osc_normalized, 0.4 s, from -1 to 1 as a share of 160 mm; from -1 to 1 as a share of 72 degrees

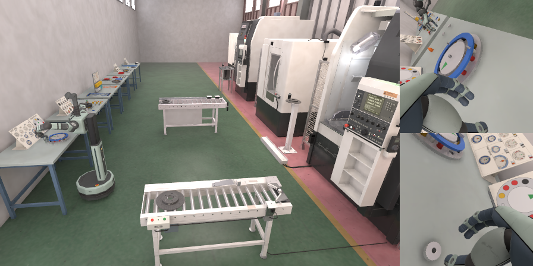R 406 -598 937, 0 1 -100, 72 70 1, 35, tips 13 16 105, 20 63 105, 6 63 105, -8 34 55. L 427 185 971, 0 0 -100, -1 100 0, 35, tips 12 -16 104, 20 -63 105, 5 -63 105, -8 -34 55. Base. Camera -1189 3054 2307, -12 -91 -41, -99 12 1

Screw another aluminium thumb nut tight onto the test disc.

[-0.005, -0.008, -0.030, 0.002, -0.001, 0.005, 0.13, 0.000, 0.000, 0.000, 0.000, 0.000, 0.000, 0.000, 0.000, 0.000, 0.000, 0.000, 0.000, 0.002, 0.001, -0.001, 0.000, 0.000, 0.000, 0.14, 0.000, 0.000, 0.000, 0.000, 0.000, 0.000, 0.000, 0.000, 0.000, 0.000, 0.000, 0.000, 0.000, 0.000, 0.000]
